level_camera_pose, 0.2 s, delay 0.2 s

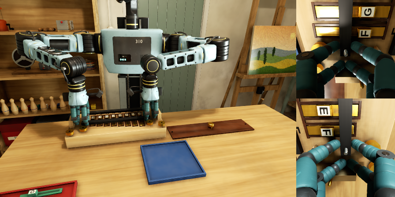R -260 372 623, 0 100 0, 19 0 -98, 17, tips 19 -16 131, 19 17 132, -19 9 129, -19 -6 128. L 10 373 674, 0 100 0, -18 0 98, 17, tips 19 16 131, 19 -17 131, -19 -8 128, -19 7 128. Base. Camera 442, 0 40 92, 100 -1 0
R435593406500600500519500402017t500500500i500500500m500500500r500500500 L502593418500600500482500598017t500500500i500500500m500500500r500500500 B500500500

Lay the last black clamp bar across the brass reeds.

R435584407500600500519500402027t500494500i500505500m500511502r500487502 L502585420500600500482500598026t500506500i500496500m500488502r500513502
